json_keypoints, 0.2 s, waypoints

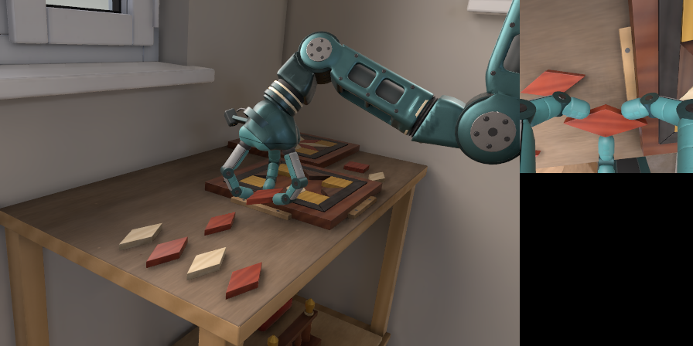R 328 239 39, 0 0 -100, -19 -98 0, 39, tips 0 -28 136, 23 14 136, -25 14 137. Base. Camera -275 598 308, 83 -47 -30, -47 -88 8
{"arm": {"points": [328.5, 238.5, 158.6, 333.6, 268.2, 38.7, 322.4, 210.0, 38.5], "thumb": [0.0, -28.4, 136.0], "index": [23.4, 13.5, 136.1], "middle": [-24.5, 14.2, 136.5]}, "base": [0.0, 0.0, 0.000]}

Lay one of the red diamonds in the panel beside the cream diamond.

{"arm": {"points": [381.7, 198.7, 165.4, 387.9, 220.4, 45.4, 374.4, 177.5, 45.4], "thumb": [0.0, -27.1, 135.4], "index": [21.7, 12.3, 135.4], "middle": [-22.7, 12.8, 135.4]}}
